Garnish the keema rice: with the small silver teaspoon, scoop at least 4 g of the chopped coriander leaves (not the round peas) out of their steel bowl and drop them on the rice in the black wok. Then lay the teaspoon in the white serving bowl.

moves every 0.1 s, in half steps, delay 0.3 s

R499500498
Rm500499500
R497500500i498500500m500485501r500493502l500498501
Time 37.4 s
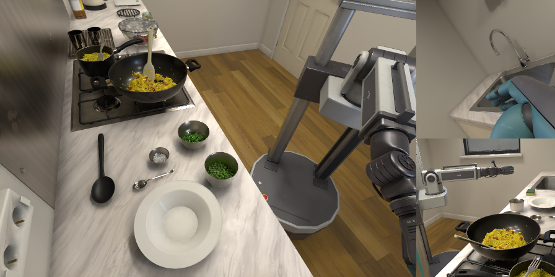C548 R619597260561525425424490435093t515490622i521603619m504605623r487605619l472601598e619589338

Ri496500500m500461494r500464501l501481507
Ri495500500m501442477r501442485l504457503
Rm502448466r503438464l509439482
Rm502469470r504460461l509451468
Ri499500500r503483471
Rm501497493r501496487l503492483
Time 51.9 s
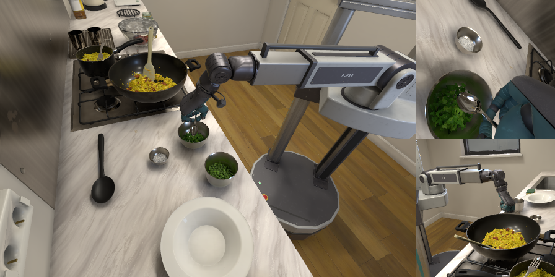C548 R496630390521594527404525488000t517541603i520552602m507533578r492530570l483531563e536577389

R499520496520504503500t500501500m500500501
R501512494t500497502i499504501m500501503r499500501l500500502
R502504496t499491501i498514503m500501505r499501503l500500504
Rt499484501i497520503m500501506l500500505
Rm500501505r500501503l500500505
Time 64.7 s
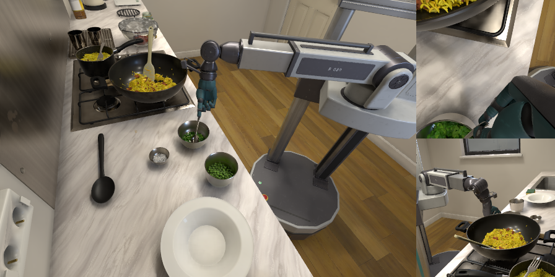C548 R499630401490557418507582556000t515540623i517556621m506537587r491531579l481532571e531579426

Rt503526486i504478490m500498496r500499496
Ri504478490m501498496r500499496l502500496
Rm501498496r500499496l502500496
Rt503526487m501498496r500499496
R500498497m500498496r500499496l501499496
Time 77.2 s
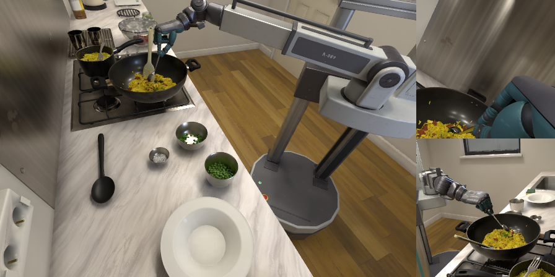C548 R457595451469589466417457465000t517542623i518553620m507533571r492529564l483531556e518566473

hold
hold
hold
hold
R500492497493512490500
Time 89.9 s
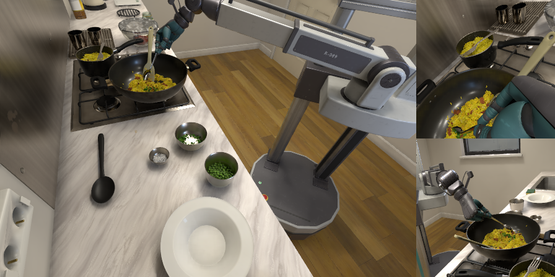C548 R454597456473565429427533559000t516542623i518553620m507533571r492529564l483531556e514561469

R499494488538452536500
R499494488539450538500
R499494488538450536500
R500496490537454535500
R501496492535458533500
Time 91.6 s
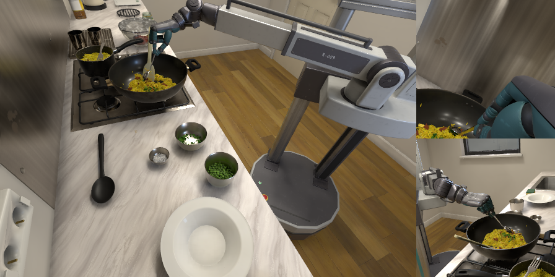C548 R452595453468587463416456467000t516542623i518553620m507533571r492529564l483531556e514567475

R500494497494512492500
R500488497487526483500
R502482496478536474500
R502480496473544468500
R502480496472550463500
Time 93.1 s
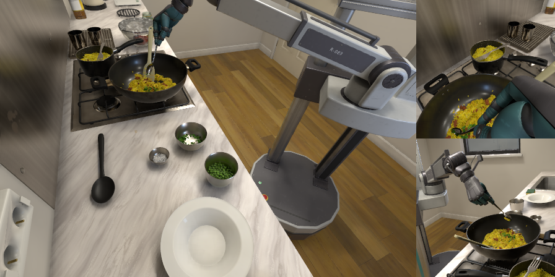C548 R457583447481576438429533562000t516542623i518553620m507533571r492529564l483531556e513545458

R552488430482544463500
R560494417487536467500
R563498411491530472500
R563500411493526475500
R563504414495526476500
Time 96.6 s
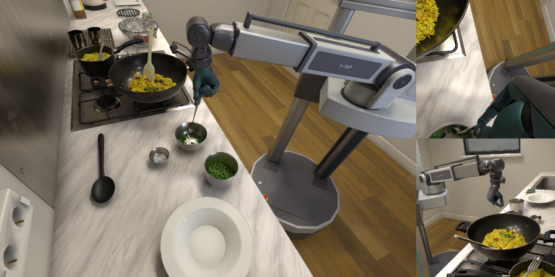C548 R497614398482584449549553569000t516542623i518553620m507533571r492529564l483531556e521562406

R494512482482518509500
R500508477485516507500
R505506474490514503500
R507506472492512503500
R506504475491510504500
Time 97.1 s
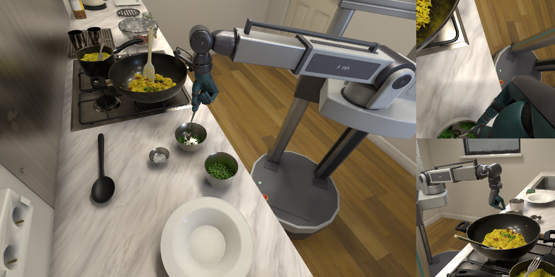C548 R495619395470575441554564554000t516542623i518553620m507533571r492529564l483531556e524566410

R499502483486508508500
R495502494483504513500
R500506503482498516500
R504510509482496516500
R507512512482496516500
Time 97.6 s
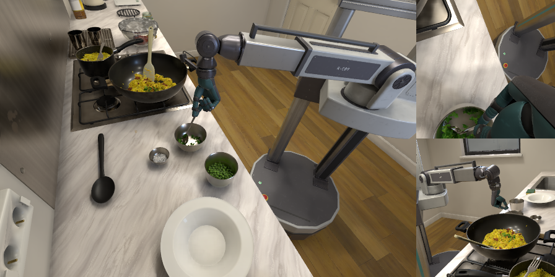C548 R496620390461568438556571543000t516542623i518553620m507533571r492529564l483531556e527568409

R508512511482496516500
R508514511482498516500
R507516510484498515500
R507516510485498514500
R506514508485500514500
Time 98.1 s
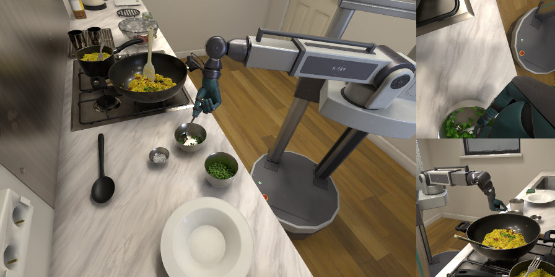C548 R497622392454550427544585530000t516542623i518553620m507533571r492529564l483531556e536574419

R506516508485500514500
R507516510484498515500
R508516507483498513500
R506518505483500513500
R504520505481500515500
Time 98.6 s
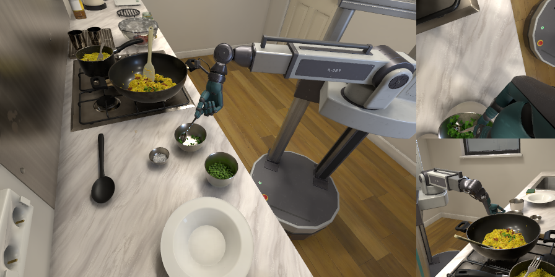C548 R498626395449531420531594517000t516542623i518553620m507533571r492529564l483531556e543583427

R504518505481500515500
R506518505481500515500
R509514506479500516500
R512508506479500516500
R515504506478496514500
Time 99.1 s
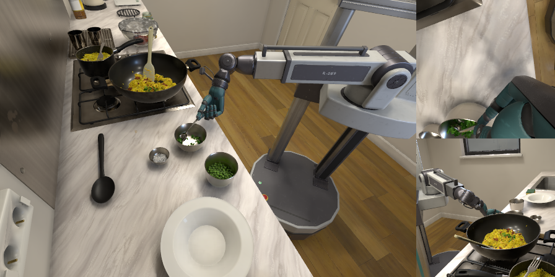C548 R500630397447507416516599498000t516542623i518553620m507533571r492529564l483531556e550597436

R513496510478488514500
R510486513480482513500
R505478514483478511500
R503474510488480507500
R499482506494488505500
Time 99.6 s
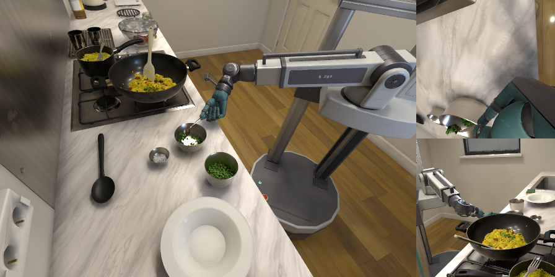C548 R503630399452482414504597478000t516542623i518553620m507533571r492529564l483531556e553607444

hold
hold
hold
hold
hold
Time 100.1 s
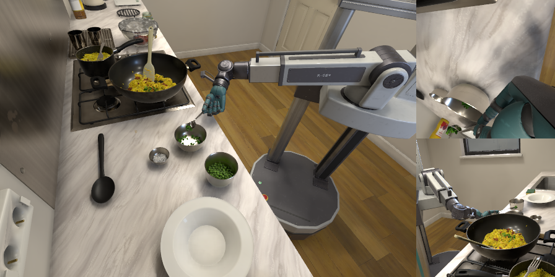C548 R504626402464473411502596471000t516542623i518553620m507533571r492529564l483531556e549607448

hold
R500500497
hold
hold
R500500497
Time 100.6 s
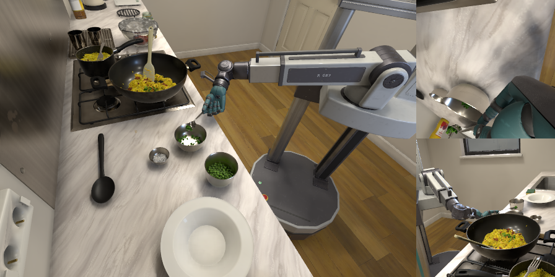C548 R504626402464473411502596471000t516542623i518553620m507533571r492529564l483531556e549607448

R500486500
R498462504502502499500
R498440507503506498500
R497424510505508496500
R494416515505508496500
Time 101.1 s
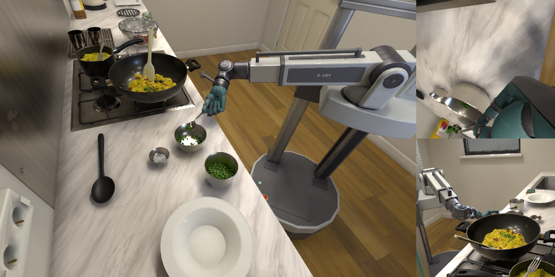C548 R504624402463474411502596471000t516542623i518553620m507533571r492529564l483531556e549604448

R487416523506508498500
R477420535506508498500
R465426549506510495500
R456432561506512495500
R451440565508512497500
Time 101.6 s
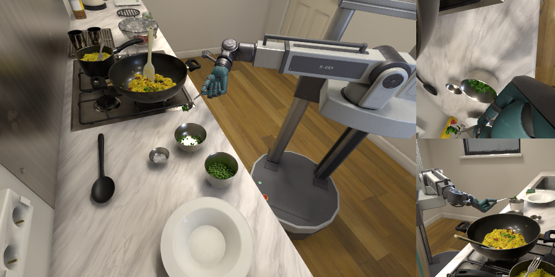C548 R501603407456480412503597476000t516542623i518553620m507533571r492529564l483531556e549583451

R448458570508510497500
R446478571506510495500
R445490572506510495500
R445498572506510495500
R445500572506510495500
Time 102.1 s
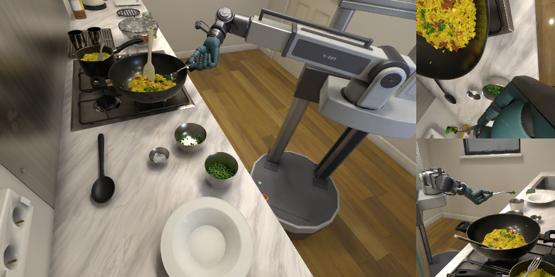C548 R488588426447489416506598483000t516542623i518553620m507533571r492529564l483531556e538568465

R443502571506508495500
R443502571508508494500
R443504571511508494500
R446510564522506493500
R449520552540500492500
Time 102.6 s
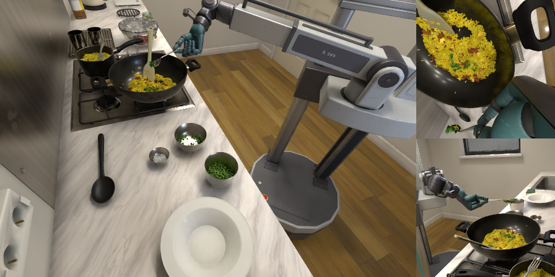C548 R471588447440497420510599488000t516542623i518553620m507533571r492529564l483531556e523564480

R455524534552492498500
R466520518557482509500
R479514506557472522500
R488506497551464531500
R492500496547460535500
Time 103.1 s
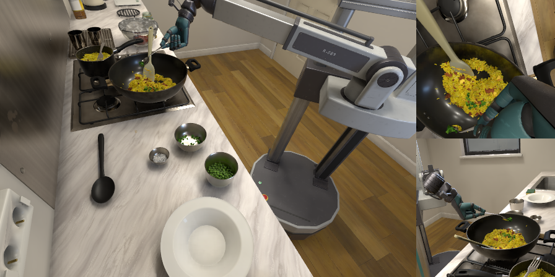C548 R457594462442524422513597521000t516542623i518553620m507533571r492529564l483531556e509558483

R494500495547458535500
R492500493547460535500
R492500493545460536500
R492498493544460537500
R495498494542460536500
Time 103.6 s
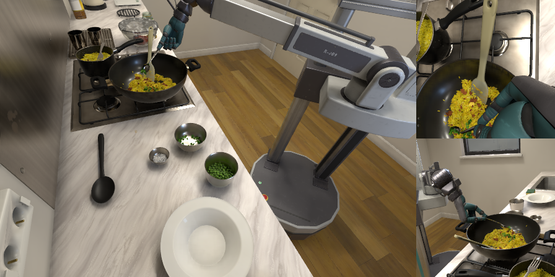C548 R454596463460547421470575560000t516542623i518553620m507533571r492529564l483531556e510558476

R497498492541458534500
R496496491539456535500
R497494490539454535500
R497492490539452535500
R497494490539452535500
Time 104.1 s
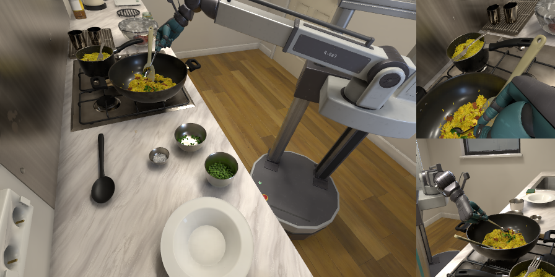C548 R453597462471566431427531560000t516542623i518553620m507533571r492529564l483531556e514562473

R499494488538452536500
R500494487537452535500
R499496488538452534500
R500496490538454534500
R500496490535456533500
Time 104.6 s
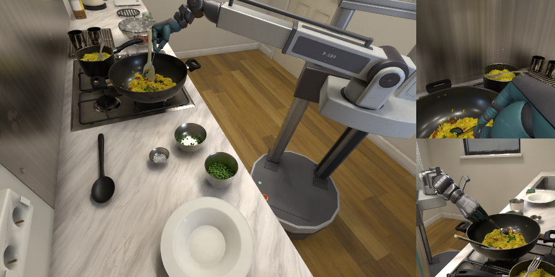C548 R452596460475580446404485523000t516542623i518553620m507533571r492529564l483531556e515565476

R500496490531462527500
R500496493523472520500
R502496496514482515500
hold
hold
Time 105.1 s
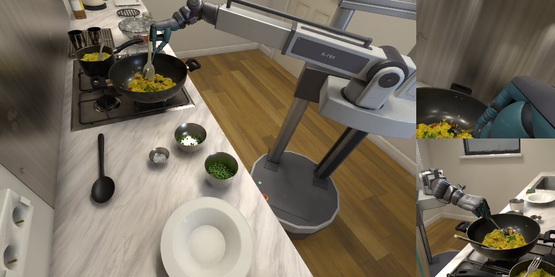C548 R451596459469587461411459479000t516542623i518553620m507533571r492529564l483531556e514567478

hold
hold
hold
R502498496
hold
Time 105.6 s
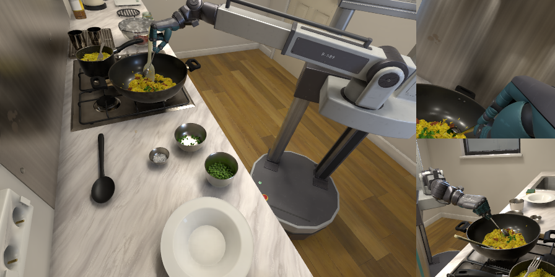C548 R451595459467587464416455470000t516542623i518553620m507533571r492529564l483531556e513567480

hold
hold
R502492496493512490500
R502486496484526479500
R500482497477538473500
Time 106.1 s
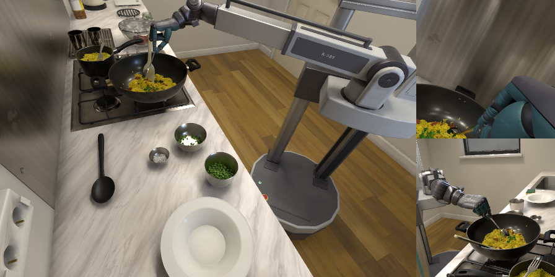C548 R451595458467587464416455470000t516542623i518553620m507533571r492529564l483531556e513567479

R500478497473546468500
R502478496471550465500
R502476496469552463500
R504476495468554461500
R507476490468554461500
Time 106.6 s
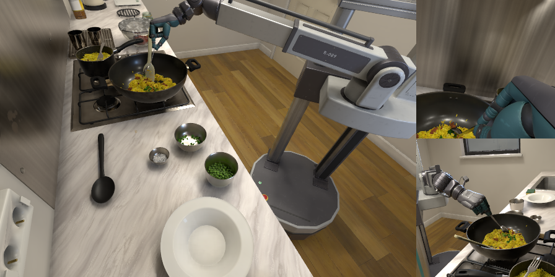C548 R452591458476586455403478511000t516542623i518553620m507533571r492529564l483531556e515559473

R514476482471552462500
R519476475471552462500
R523476470470552460500
R526476468471552459500
R528476464473552458500
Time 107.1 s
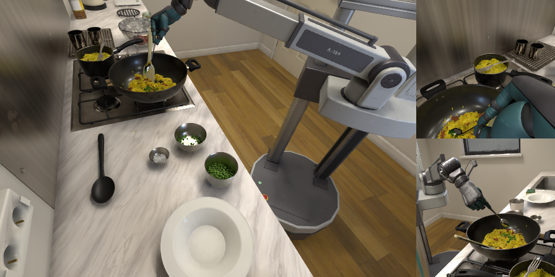C548 R454585455479578441421522558000t516542623i518553620m507533571r492529564l483531556e513547464

R532478453474550459500
R546484435478544464500
R557492416483538468500
R561496408489532473500
R562498407493526475500
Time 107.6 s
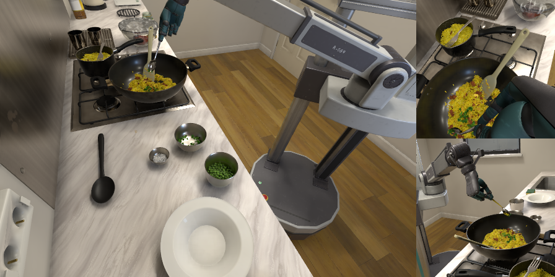C548 R463579443476570433470560574000t516542623i518553620m507533571r492529564l483531556e511536452

R564500406495522476500
R562502407495520476500
R562512410496520478500
R561524415496518478500
R558544431497512480500
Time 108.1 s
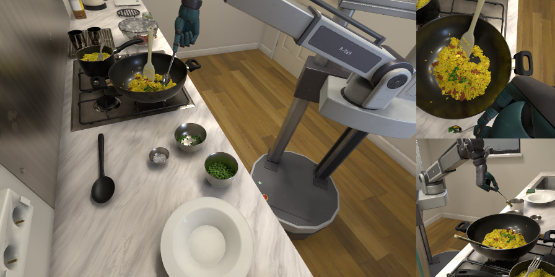C548 R478579422474572435502567574000t516542623i518553620m507533571r492529564l483531556e517533434

R553562444499508483500
R549570452501506484500
R544568459502504486500
R536554468503504488500
R526538478502502489500
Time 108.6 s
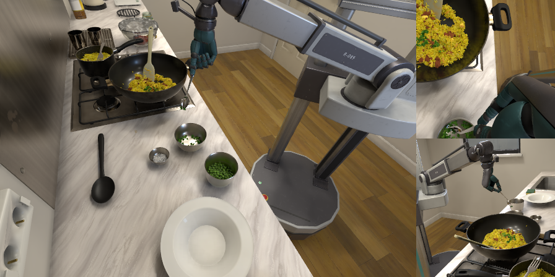C548 R494590404478575438524566571000t516542623i518553620m507533571r492529564l483531556e525540416

R513520487
hold
R502500496500500500500
hold
hold
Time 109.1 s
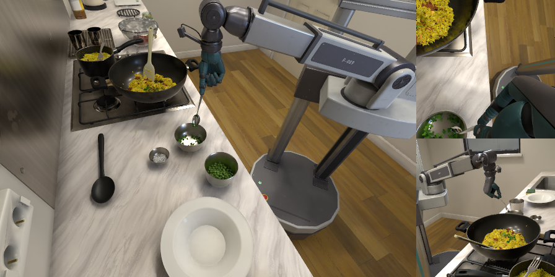C548 R501601398483578439532563571000t516542623i518553620m507533571r492529564l483531556e529551410

hold
hold
hold
hold
R499502496502502499500
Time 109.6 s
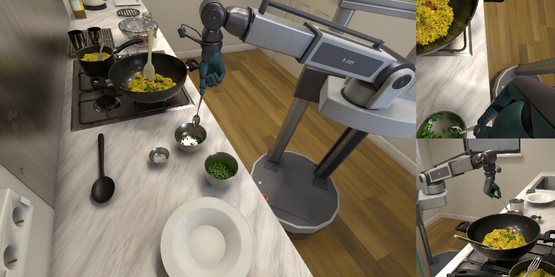C548 R502601398483578439532563571000t516542623i518553620m507533571r492529564l483531556e529551410

R497514490508510494500
R498526484515518486500
R499534483516522485500
R499536486515520486500
R504534495508512491500
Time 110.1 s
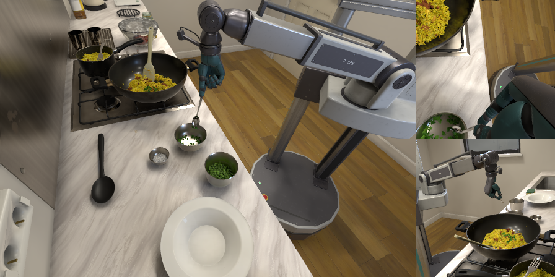C548 R501604396483582445540557572000t516542623i518553620m507533571r492529564l483531556e526553406

R505530504
R504526505
R501520502
R499514496
R498512491496500501500
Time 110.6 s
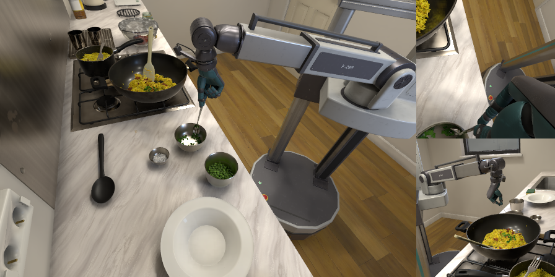C548 R502613396483586452550549571000t516542623i518553620m507533571r492529564l483531556e524559402

R496514485485500507500
R495516481477500513500
R495514476477500513500
R492512476482500509500
R489510476485500507500
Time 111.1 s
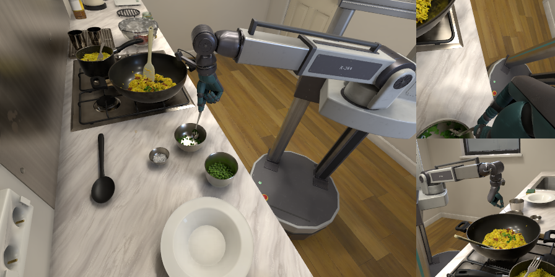C548 R501617394480582446549556567000t516542623i518553620m507533571r492529564l483531556e524563403

R490506477488500507500
R494504479485500507500
R498502484482500509500
R502506496478500511500
R506510508474500512500
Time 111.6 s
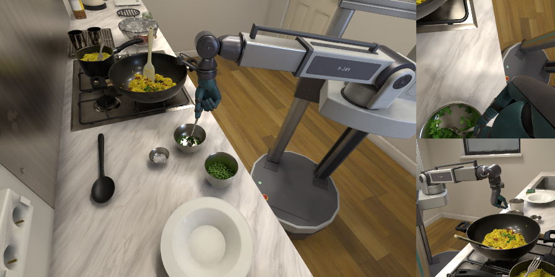C548 R498620388474570434543570557000t516542623i518553620m507533571r492529564l483531556e527567406

R507512512476500511500
R508514514478500511500
R507516510478500511500
R507516510480500510500
R506516511482500509500
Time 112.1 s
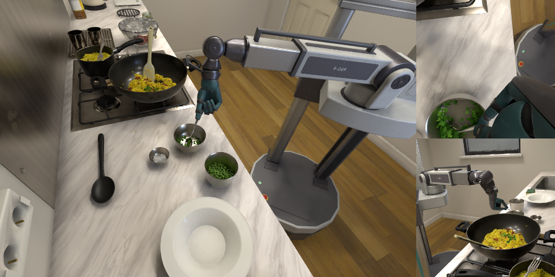C548 R499622388468551420536584540000t516542623i518553620m507533571r492529564l483531556e532573416

R504516509482500509500
R506516508482500509500
R506516508480500510500
R506518508480500510500
R505518506478500511500
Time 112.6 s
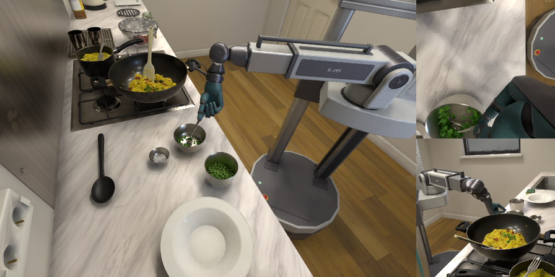C548 R500626391464532412528593523000t516542623i518553620m507533571r492529564l483531556e539582426

R504520505478500511500
R504520505477500510500
R503516508477500510500
R506512511476500511500
R507506515477500513500
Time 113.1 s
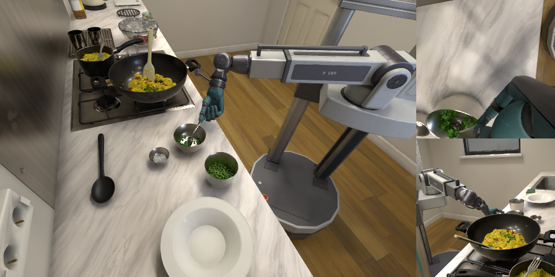C548 R502630393462510408518598503000t516542623i518553620m507533571r492529564l483531556e544593434

R508500517477500513500
R507494520480500510500
R506488521482500509500
R505480516485500507500
R502474509489500506500
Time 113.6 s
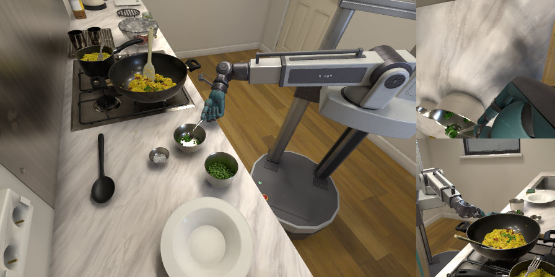C548 R503630398462483409506598480000t516542623i518553620m507533571r492529564l483531556e548606444

R500482503492500503500
R500494500
hold
hold
hold
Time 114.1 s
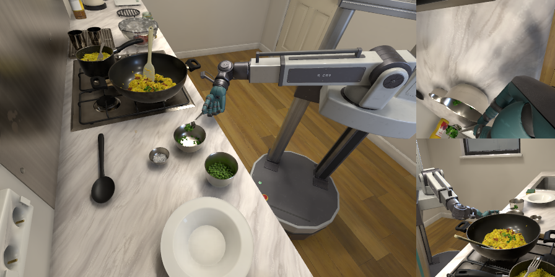C548 R504626401463473411502595470000t516542623i518553620m507533571r492529564l483531556e549607448

hold
hold
hold
hold
hold
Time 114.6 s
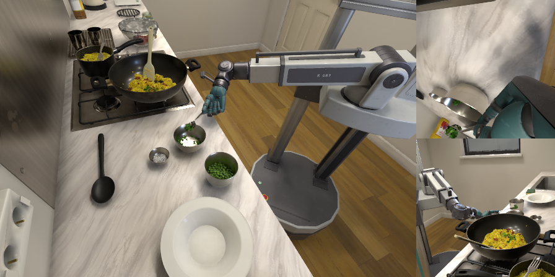C548 R504626401463473411503595470000t516542623i518553620m507533571r492529564l483531556e549607448

hold
R500474500499502498500
R498450501498502497500
R497438502496504495500
R495436504495506496500
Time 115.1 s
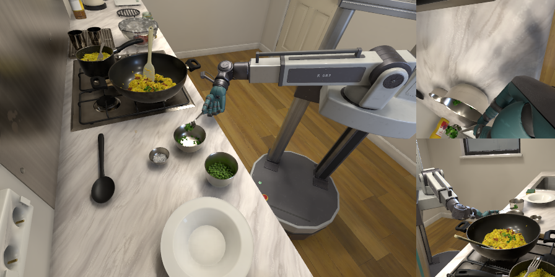C548 R504624401462473411503595470000t516542623i518553620m507533571r492529564l483531556e549605448

R491434512496506495500
R485436519496506495500
R474438532500508497500
R467440545503510498500
R462442552503512498500
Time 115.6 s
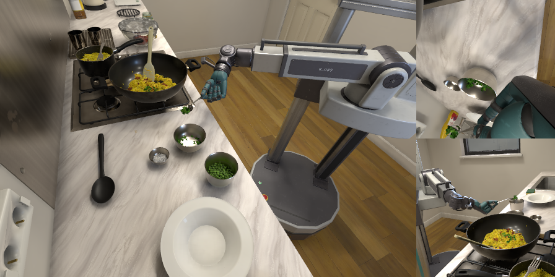C548 R502608404458473414506594467000t516542623i518553620m507533571r492529564l483531556e549594449

R458444554502512499500
R454456558503510498500
R450470560505508496500
R449484564506508498500
R447496566506508498500
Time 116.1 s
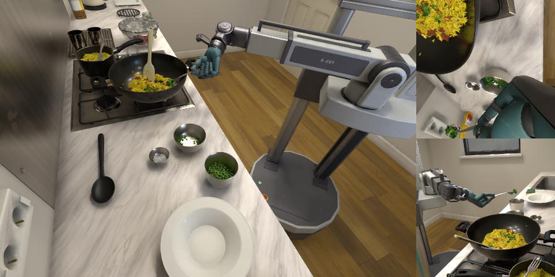C548 R490591420448477418506595470000t516542623i518553620m507533571r492529564l483531556e541577460

R445500567506508498500
R447500566506508495500
R447500566506508495500i503481492
R447500566508508497500
R447502566510508497500
